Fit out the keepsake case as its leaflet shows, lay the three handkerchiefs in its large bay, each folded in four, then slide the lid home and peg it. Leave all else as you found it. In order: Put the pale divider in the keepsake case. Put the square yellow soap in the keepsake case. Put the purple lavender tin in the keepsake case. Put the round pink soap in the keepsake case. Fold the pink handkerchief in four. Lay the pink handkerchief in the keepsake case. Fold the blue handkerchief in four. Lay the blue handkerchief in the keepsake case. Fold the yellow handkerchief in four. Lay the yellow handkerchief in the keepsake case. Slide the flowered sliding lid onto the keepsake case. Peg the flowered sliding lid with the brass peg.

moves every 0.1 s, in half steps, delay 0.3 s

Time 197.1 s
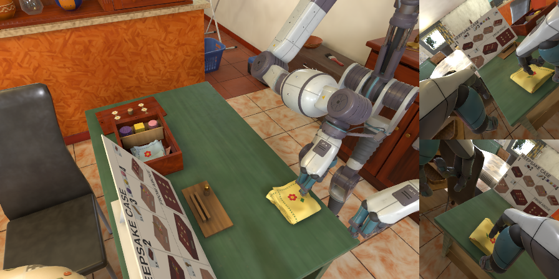C542 R578661375508600506421510439034t522521653i522595655m509555593e560629497 L598649333500600500596500529033t521479653i522405654m509446593e733612363

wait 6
R498512506
R496522513
R496534513
R497534510
R501534504
R499526502
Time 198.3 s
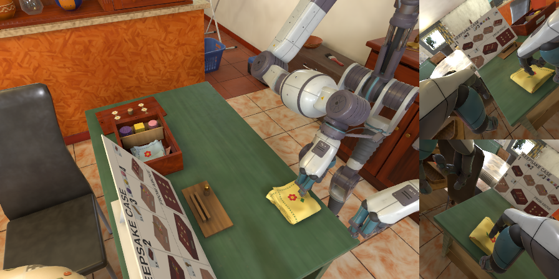C542 R577663376508600506421510439034t522521653i522595655m509555593e561629499 L598649333500600500596500529033t521479653i522405654m509446593e733612363

R500516500
hold
hold
hold
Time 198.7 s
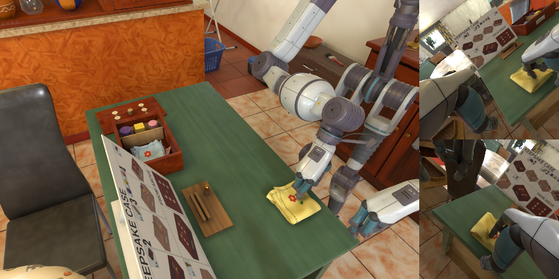C542 R577669378508599506421510439034t522521653i522595655m509555593e562631502 L598649333500600500596500529033t521479653i522405654m509446593e733612363

Ri500501499
hold
hold
R502502501
R508502502t500501500
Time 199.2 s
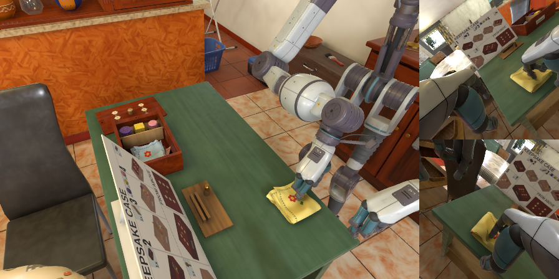C542 R577669378508600505421509439033t522521653i522594655m509555593e562631502 L598649333500600500596500529033t521479653i522405654m509446593e733612363

R513502506
R522502511i500500501
R527504514
R533504516i500499501
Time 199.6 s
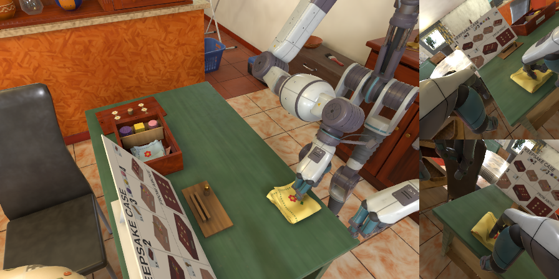C542 R578670378508600506421509439034t522521653i521595654m509555593e562631502 L598649333500600500596500529033t521479653i522405654m509446593e733612363

R533504516i500497500
R529504515
R522504511
R512504508i500497500
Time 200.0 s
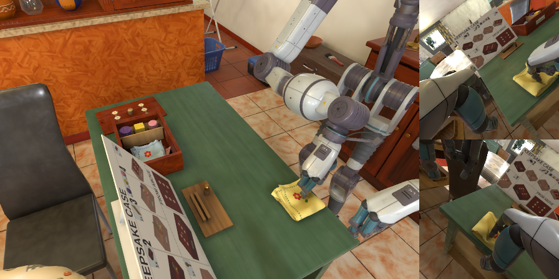C542 R583669380507600505421509439034t522521653i521597655m509555593e564632504 L598649333500600500596500529033t521479653i522405654m509446593e733612363

hold
Ri500497500
hold
hold
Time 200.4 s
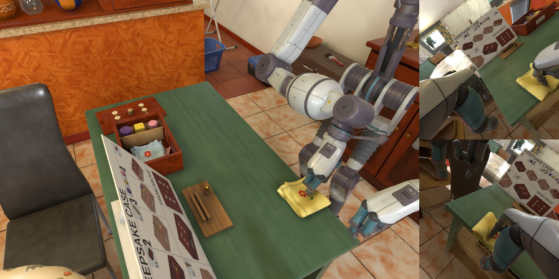C542 R586670382507600505421509439033t522521653i521595655m509555593e566634505 L598649333500600500596500529033t521479653i522405654m509446593e733612363

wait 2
R502508499486500519500t500502500i501496500
R505514497470500539500t500504500i501494500e505508535
R508518500461500547500i501495500e507510542
R507518498462500545500t500504500i501495500e508508536
R506518495467498541500i500495500
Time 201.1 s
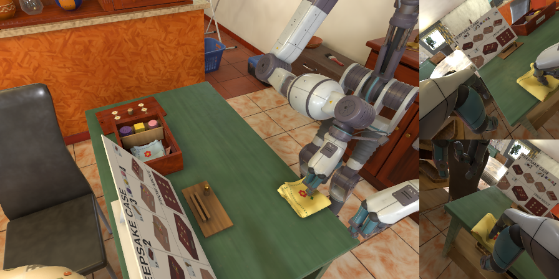C542 R586670382499600500421499439031t522522653i522592655m509555593e566634506 L598650333500600500596500529033t521479653i522405654m509446593e733612363

R504516493471498535500t499503500i500495500
R503516490474500532500t499503500i500495500
R503514490477500529500t500504500i501495500e512506501
R500510492484500520500t500504500i500495500e503502497
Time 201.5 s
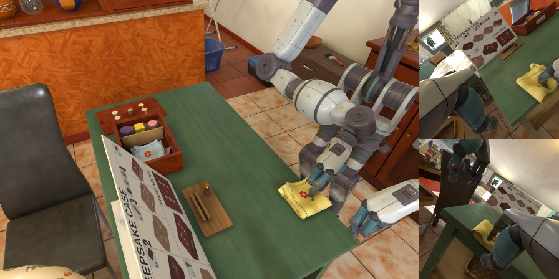C542 R586673380470592476427462443023t522527653i523585655m509555593e568636512 L598649333500600500596500529033t521479653i522405654m509446593e733612363

R493504494t500504500i501494500
R495496496497500503500t500504500i501494500
R496490499t500504500i500499500
R500486500t500504500
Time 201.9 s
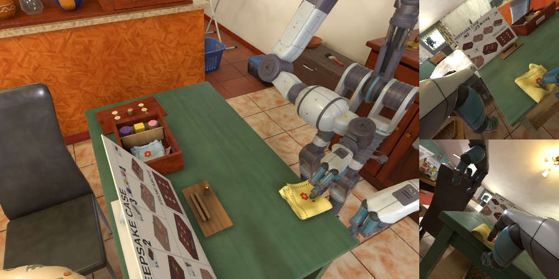C542 R585674378455582464435442450016t521531653i523580655m509555593e570637513 L598649333500600500596500529033t521479653i522405654m509446593e733612363

R502482501t500504500
R500482500501500498500t500504500
R496486499504500495500t500504500
R492490498506500495500t500504500
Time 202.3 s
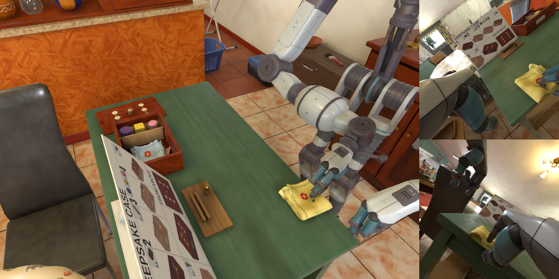C542 R585672378454581464436442450011t521535653i523579655m509555593e570637513 L598649333500600500596500529033t521479653i522405654m509446593e733612363

R494490498506500493500t500504500
R494492498504500493500t500504500
R494492498504500493500t500504500 L500500500
R494496498506500493500t500504500
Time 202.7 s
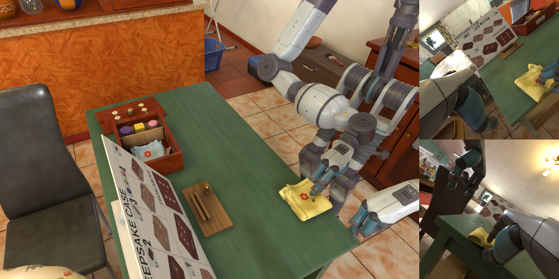C542 R584669378457584466434446449006t522541653i523579655m509555593e569636513 L598649333500600500596500529033t521479653i522405654m509446593e733612363

R497498497t500504500
R497498497503500497500t499504500
Rt499504500
Rt500504500
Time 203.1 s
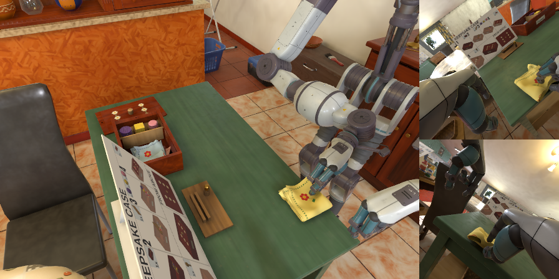C542 R583668377461587469431450447002t522545653i523579655m509555593e569636513 L598649333500600500596500529033t521479653i522405654m509446593e733612363

Rt500504500
Rt500504500
Rt500504500
Rt500501500i500497500
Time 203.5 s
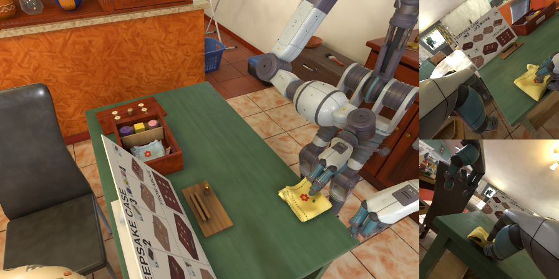C542 R583668377462587470431451447000t521550653i523579655m509555593e568636512 L598649333500600500596500529033t521479653i522405654m509446593e733612363

Rt500504498i501493498m500500498
Rt500501500i501497500m499500500
Rt500502500i501496500
Rm500500501
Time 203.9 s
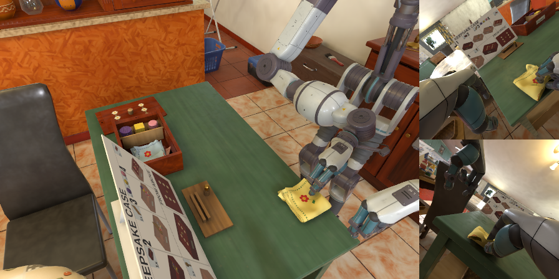C542 R583668377462587470431451447000t522553653i523578655m509555593e568636512 L598649333500600500596500529033t521479653i522405654m509446593e733612363

Ri500495500
Ri500494500
Ri501493500
Rt500500499i501494499
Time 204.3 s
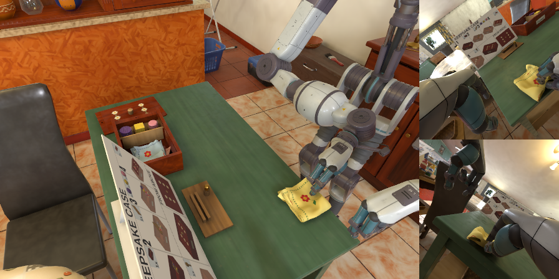C542 R583668377462587470431451447000t521554653i524574656m508555593e568636512 L598649333500600500596500529033t521479653i522405654m509446593e733612363

Rt500507498i501491497m500500499
Rt501512496i502487495m500499496
Rt501516495i502485495
R498496499m500500496e492496498
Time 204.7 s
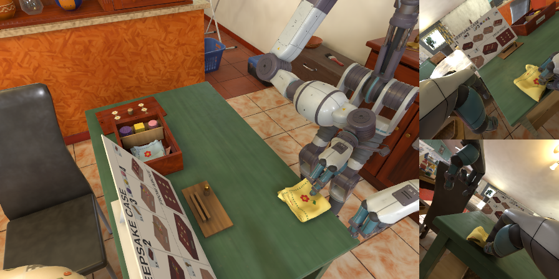C542 R583668377462587470431451447000t521551654i524571656m509555593e568636512 L598649333500600500596500529033t521479653i522405654m509446593e733612363

R495486496501500498500i503484495m500500496e487492494
R486466492504500495500m500500496
R473440486509500490500m500500496
R464418481513500485500m500500496e469478470
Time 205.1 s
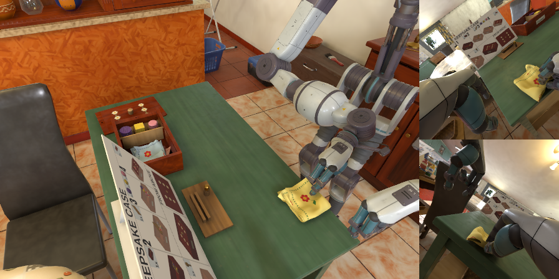C542 R583667377462587469431451447000t521553654i524572656m509554588e568636512 L598649333500600500596500529033t521479653i522405654m509446593e733612363

R454402478515500484500m500500496e460472459
R447398483516500482500m500500496e456466458
R433402493515500484500m500501497e452464472
R418406510510500486500e446460491
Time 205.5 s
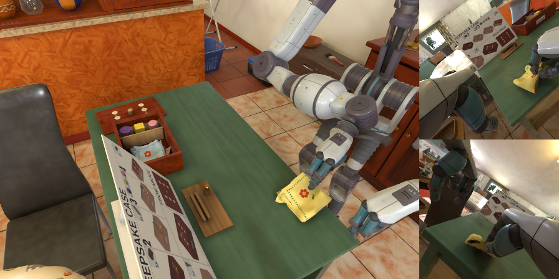C542 R578655375469592475428460444000t521553654i525572656m509554583e564633509 L598649333500600500596500529033t521479653i522405654m509446593e733612363

R404422529507500492500m500501499e441460518
R396436543506500493500e438460540
R390442549e439458553
R387446553503502497500e443456561
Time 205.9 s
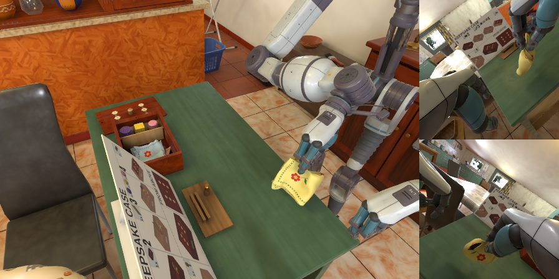C542 R564636375479596483424473441000t521553654i525572656m509555579e554625503 L598649333500600500596500529033t521479653i522405654m509446593e733612363

R385454552e448456564
R386460548502502499500e453456561
R383470545501504498500e460460559
R381480543501506498500e466462555
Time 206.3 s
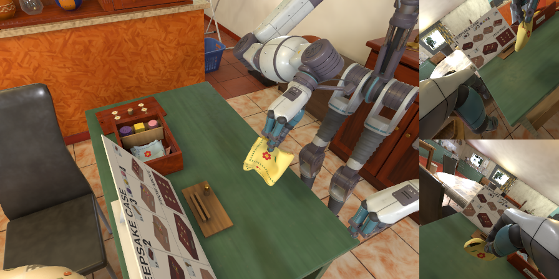C542 R539624386482597486423477440000t521553654i525572656m509556579e539615516 L598649333500600500596500529033t521479653i522405654m509446593e733612363

R381488538501508498500e473466550
R380494534500510500500e477468543
R380500532500510500500
R380504532500510500500
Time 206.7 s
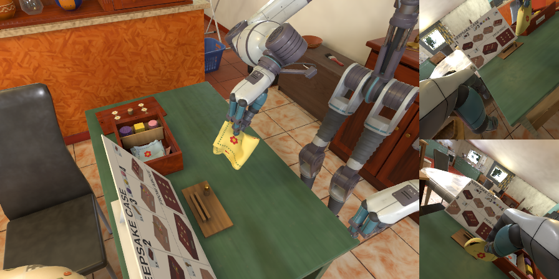C542 R519619394483598487421479442000t521553654i525572656m509556579e534609525 L598649333500600500596500529033t521479653i522405654m509446593e733612363

R380502532499510502500
R380502532499510502500
R380504532499510502500e484474520
R380504532499510502500e483472516
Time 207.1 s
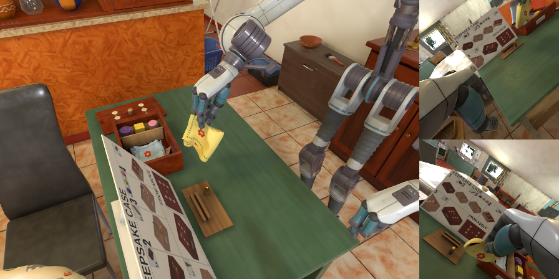C542 R494619401483598489417479448000t521553654i525572656m509556579e529603533 L598649333500600500596500529033t521479653i522405654m509446593e733612363

R380502532498512501500e485474510
R383502531498510501500
R394504528499510502500
R412504523499508502500
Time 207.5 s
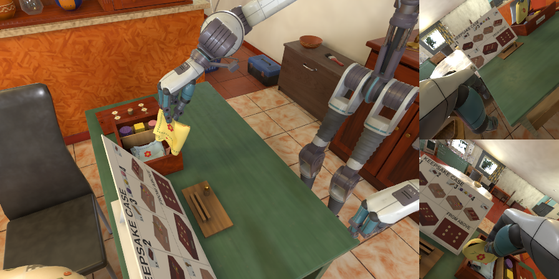C542 R470620407481598490414479453000t521553654i525572656m509556579e526598536 L598649333500600500596500529033t521479653i522405654m509446593e733612363

R439502516
R466502509499502502500
R487500502
hold
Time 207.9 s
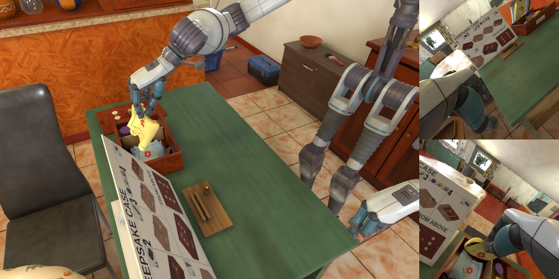C542 R450621413481598491411479459000t521553654i525572656m509556579e524594536 L598649333500600500596500529033t521479653i522405654m509446593e733612363

hold
R500500500
hold
hold
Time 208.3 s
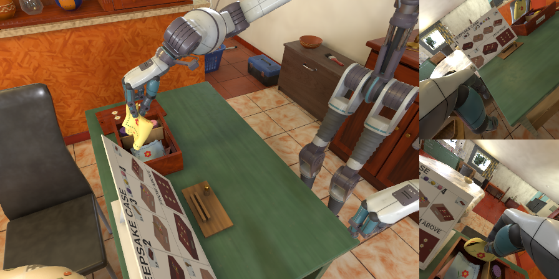C542 R447621413480598491411478459000t521553654i525572656m509556579e523594536 L598649333500600500596500529033t521479653i522405654m509446593e733612363

hold
hold
hold
hold
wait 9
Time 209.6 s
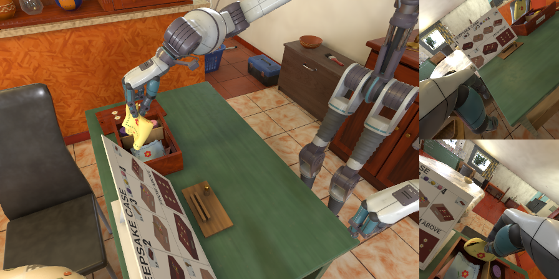C542 R447621413480598491411478459000t521553654i525572656m509556579e523594536 L598649333500600500596500529033t521479653i522405654m509446593e733612363

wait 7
R500502500
R499510502
R498522501499502502500
R495540503497502503500
R492554500496500505500e511518505
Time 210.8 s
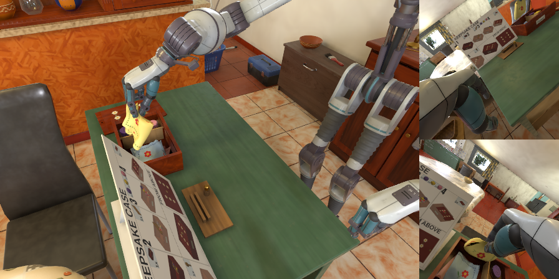C542 R447621413480598491411478459000t521553654i525572656m509556579e523594536 L598649333500600500596500529033t521479653i522405654m509446593e733612363

R490560499496500505500
R490560497498500508500
R499560498495500511500
R508560502494500515500
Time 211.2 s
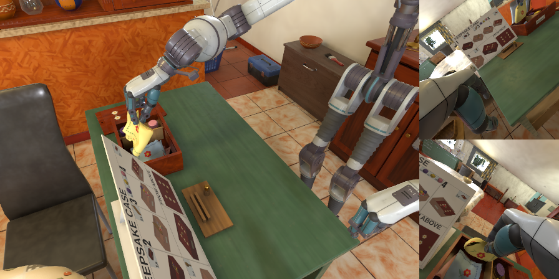C542 R446629413478597490412476460000t521553654i525572656m509556579e525596537 L598649333500600500596500529033t521479653i522405654m509446593e733612363

R518554509491500516500
R525548514491500516500e533534530
R525538514494500513500
R521526508497500510500
